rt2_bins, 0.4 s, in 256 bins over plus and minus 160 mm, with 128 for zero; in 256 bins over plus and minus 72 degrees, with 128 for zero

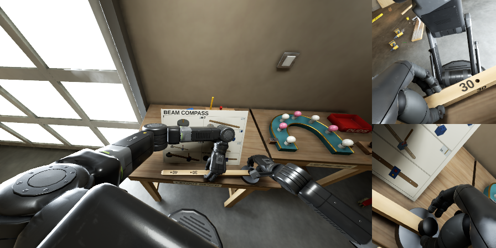R 426 -158 59, 1 -1 -100, 92 39 1, 40, tips 15 19 125, 24 74 125, 7 73 125, -10 40 65, -22 39 58. L 330 41 36, -13 25 -96, 91 42 -1, 18, tips 15 -30 124, 24 -63 125, 6 -63 125, -10 -43 56, -22 -42 51. Base. Head 25 47. Camera 64 32 657, 62 29 -73, 42 -91 0

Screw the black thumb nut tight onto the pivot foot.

0 125 127 128 128 129 127 174 128 129 127 128 122 128 128 123 128 128 128 129 128 128 129 128 128 128 128 128 128 245 128 128 128 128 128 128 128 128 128 128 128 128 128 128 128 128 128 128 128 128
